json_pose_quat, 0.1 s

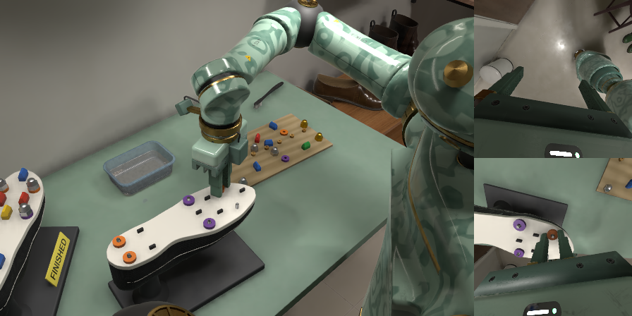R 436 -138 178, 0 1 -100, -25 -97 -1, 20. L 202 580 300, 0 0 -100, 0 -100 0, 110. Base. Camera 273 466 787, 16 -74 -66, -97 -23 2
{"right": {"position": [0.436, -0.138, 0.178], "rotation": [0.005, -0.992, 0.125, 0.001], "gripper": 0.020}, "left": {"position": [0.202, 0.580, 0.300], "rotation": [0.000, 1.000, 0.000, 0.000], "gripper": 0.110}, "base": [0.000, 0.000, 0.000]}

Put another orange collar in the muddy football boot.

{"right": {"position": [0.437, -0.138, 0.178], "rotation": [0.005, -0.992, 0.124, 0.002], "gripper": 0.030}, "left": {"position": [0.202, 0.580, 0.301]}}
